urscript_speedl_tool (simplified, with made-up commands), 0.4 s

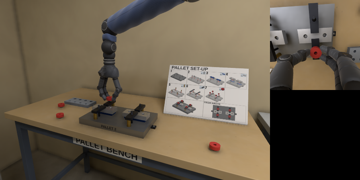R -133 274 865, 0 100 0, -87 0 50, 27, tips 0 -25 176, 15 24 178, -15 25 177. Base. Camera 1239, 0 26 97, 100 -1 0

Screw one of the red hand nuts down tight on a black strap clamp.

speedl(in_tool([0.004, 0.001, 0.000, 0.01, 0.00, 1.78]), a=5)
rq_move(234)
set_thumb([0.000, 0.000, 0.000])
set_index([0.000, 0.000, 0.000])
set_middle([0.000, 0.000, 0.000])
set_base([0.000, 0.000, 0.000])
